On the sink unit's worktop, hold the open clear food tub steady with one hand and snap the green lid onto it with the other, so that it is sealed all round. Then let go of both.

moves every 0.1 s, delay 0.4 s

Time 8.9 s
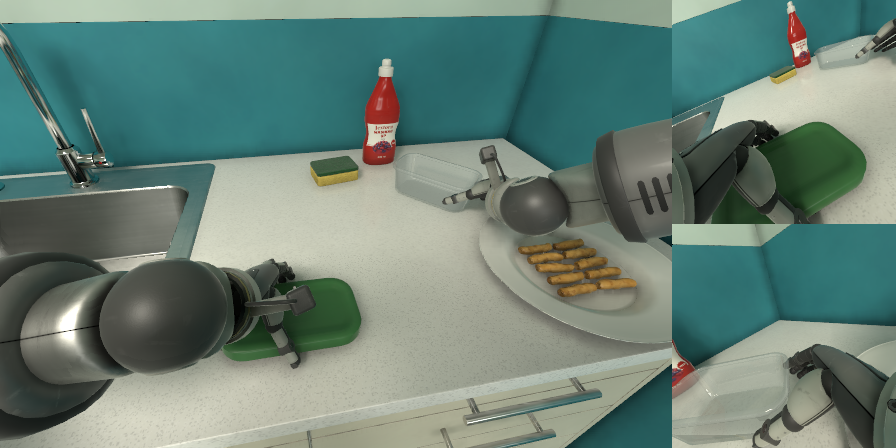C538 R559577376456558568584500554077t513494604i518584605m503585605r490585602l476584588e603508288 L484582311535593509518503402081t512521597i518400597m503400599r489400597l477404579e395558272

Rt500501500i500499500 Lm500505503r500505502
Rt500508500i500496500r500496500l500497501 Li500507503m500505502r500507502
Rt501514500i500492501m500497500r500495500l500496501 Li500502501m500505501
Rt501519500i500489501m500496500 Lm500505500
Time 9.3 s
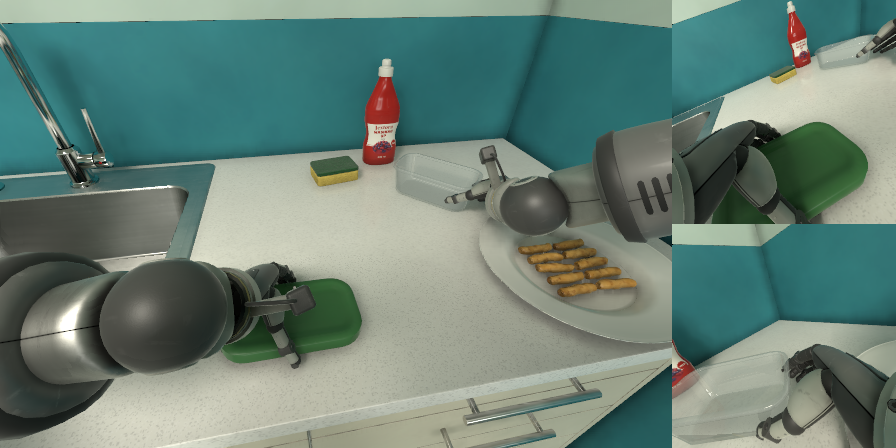C538 R559577376456559568584500554065t513500604i518577605m503578605r490578602l477578590e603508288 L484582311535593509518503402081t513523597i517404600m503405602r490406600l476401577e395558272

Rt501513500i500492501m500498500 Lm500505500
Rt501508500i500491500m500498500r500498500l500498500 Lt500496502i500505502m500501501r500506501l500501501
Rt500505500i499493500m500499500 L500501499499500500500t500490505i500508503m500502501
Rt500503500i500494500 Lt500484507i500512504m500505501
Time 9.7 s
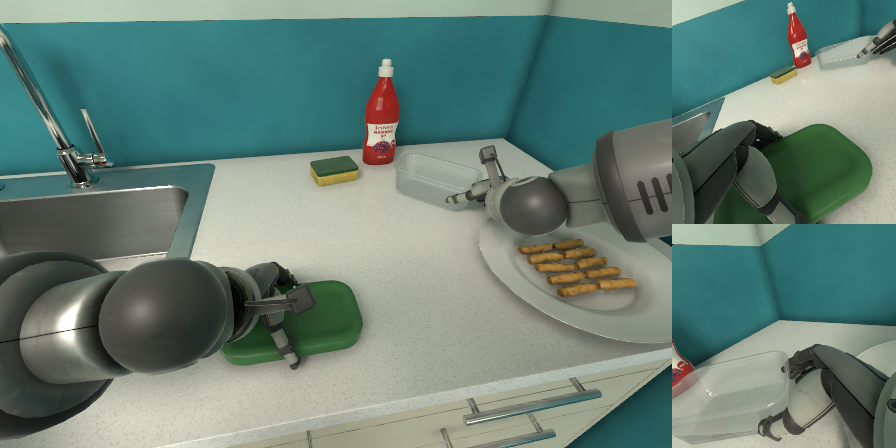C538 R559577376456558568584500554059t512505605i518578605m503575605r490573602l477575592e603508288 L483582311535593509518503402081t513524596i518408603m503411605r490409601l476401577e395558272

Rt500502500i500495500m500501500 Lt500485506i499513504m500507501
Rt500502500i500496500 Lt499485505i499515504m500509500r499504501l500501501
Rt500501500 Lm500509500
Li499515504
